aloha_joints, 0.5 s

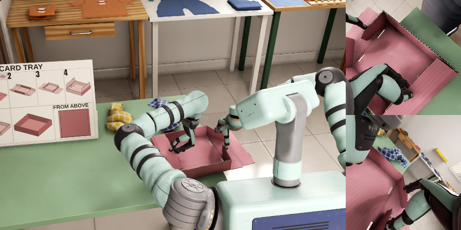R joints 136 35 -119 101 -123 58 -93, 582 3 55, 2 0 -100, 100 5 2, 81, tips 13 -6 103, 18 89 104, 3 90 105. L joints 95 49 -68 90 132 -133 30, 540 191 49, -14 77 -62, -11 61 78, 2, tips 13 -24 104, 17 -39 104, 3 -38 105. Torso joints 125. Base. Camera -542 397 972, 81 -15 -57, -16 -99 3
[1.660, 0.854, -1.183, 1.571, 2.311, -2.326, 0.521, 0.03, 0.013, -0.024, 0.104, 0.017, -0.039, 0.104, 0.003, -0.038, 0.105, 2.381, 0.604, -2.074, 1.756, -2.154, 1.017, -1.629, 1.00, 0.013, -0.006, 0.103, 0.018, 0.089, 0.104, 0.003, 0.090, 0.105, 0.125, 0.000, 0.000, 0.000]

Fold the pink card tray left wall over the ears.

[1.435, 0.948, -0.874, 1.678, 2.183, -2.110, 0.320, 0.12, 0.013, -0.022, 0.103, 0.017, -0.044, 0.103, 0.003, -0.043, 0.104, 2.378, 0.602, -2.075, 1.754, -2.156, 1.016, -1.628, 1.00, 0.014, -0.005, 0.103, 0.018, 0.089, 0.104, 0.003, 0.090, 0.105, 0.126, 0.000, 0.000, 0.000]
